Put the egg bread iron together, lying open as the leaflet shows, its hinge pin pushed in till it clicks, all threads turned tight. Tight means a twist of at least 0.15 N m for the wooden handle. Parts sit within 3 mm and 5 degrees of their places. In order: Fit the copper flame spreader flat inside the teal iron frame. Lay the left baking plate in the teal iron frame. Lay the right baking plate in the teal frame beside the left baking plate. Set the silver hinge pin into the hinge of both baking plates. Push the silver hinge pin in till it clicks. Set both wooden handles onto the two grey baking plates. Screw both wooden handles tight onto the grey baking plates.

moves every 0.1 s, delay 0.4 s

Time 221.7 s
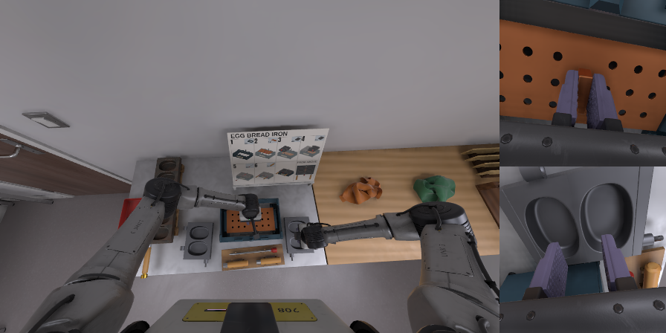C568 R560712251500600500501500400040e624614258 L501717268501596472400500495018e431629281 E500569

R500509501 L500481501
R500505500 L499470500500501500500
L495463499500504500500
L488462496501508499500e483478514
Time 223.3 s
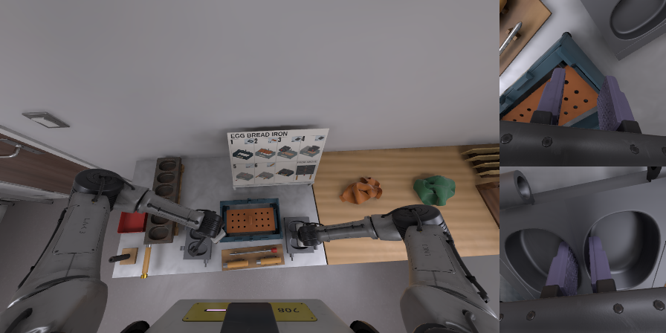C568 R561725252500600500502500400017e618621257 L460696254495599488439506579040e397610281 E500569

L480515493503520498500e482502474
L487510495502512499500
L494505498501506499500
hold
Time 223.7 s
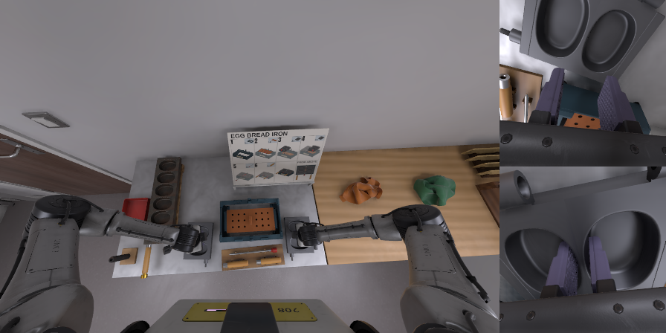C568 R561725252500600500502500400017e618621257 L442703248498600497485503599040e378611264 E500569

hold
hold
R500496500
R500491500e503494503
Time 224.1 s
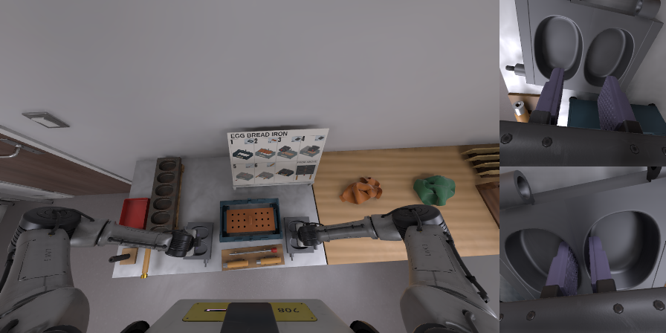C568 R561725252500600500502500400017e618621257 L438707246500600500502500600040e373612257 E500569

R500481500e507489504
R500471501e512484503
R498458502e514480503
R494452502e513479503
R485453504e505484507
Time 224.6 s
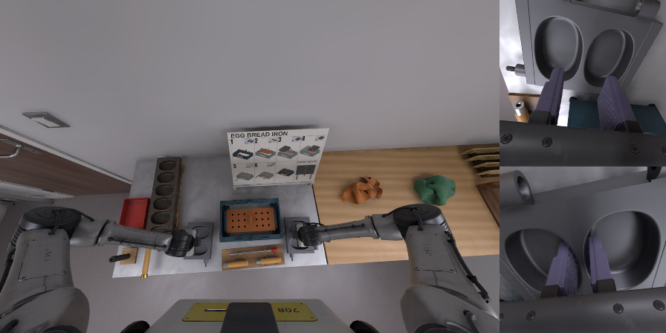C568 R561724251500600500502500400017e618621258 L437707246500600500502500600040e373611257 E500569

R476458504e496491513
R465466508e484500519
R458475510500499500500e473507524
R452485511e463513527
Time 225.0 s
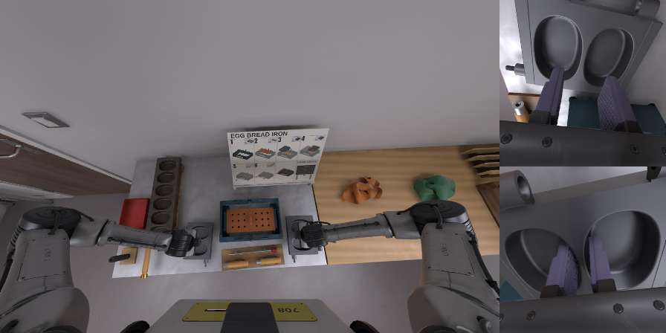C568 R559706252501600500501500400017e624613259 L438706246500600500502500600040e373611257 E500569

R449492513500499501500e457515526
R447495514e454516523
R447496514e452514521
R447497513500499500500e451513518
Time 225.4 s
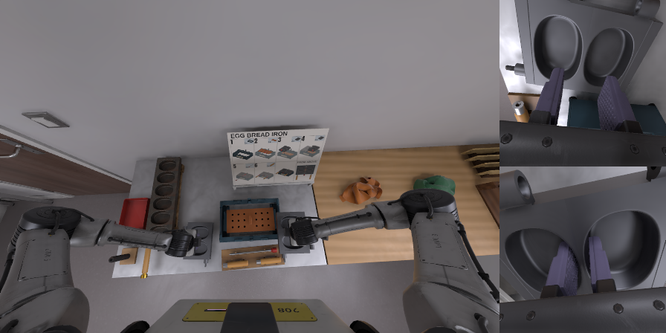C568 R544694255501600500502499400017e618612267 L438707246500600500502500600040e373611257 E500569

R447497514e451510515
R448497514e451508513
R449497513e452507510
R452499511e454506507
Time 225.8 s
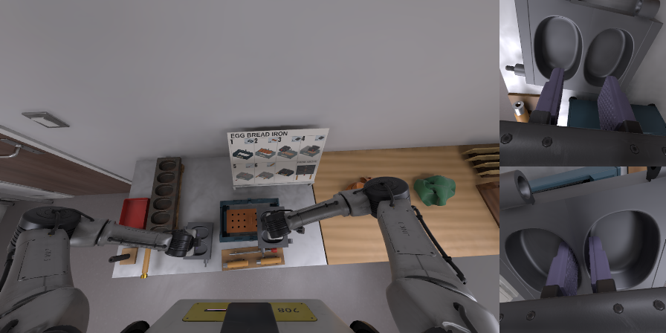C568 R521693261501600499503499400017e599619277 L438706246500600500501500600040e373611257 E500569

R456501508500499501500e458506503
R464503505e466506500
R472504502e473505498
R482503500e481503498
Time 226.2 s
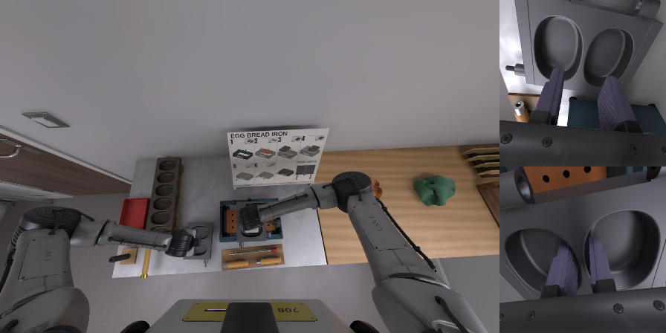C568 R499694267501600499503499400017e578623282 L438707246500600500502500600040e373611257 E500569

R490501500e489502499
Re495501499
R499498500
hold
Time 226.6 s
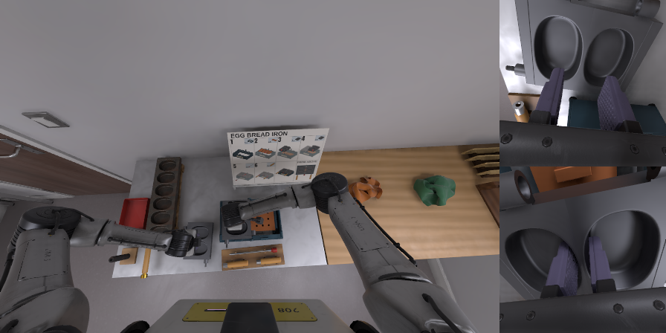C568 R484696269500600499504499400017e562626283 L438706246500600500502500600040e373611257 E500569

hold
R500498500
R500501500
R500506501
R500510500
R500512500
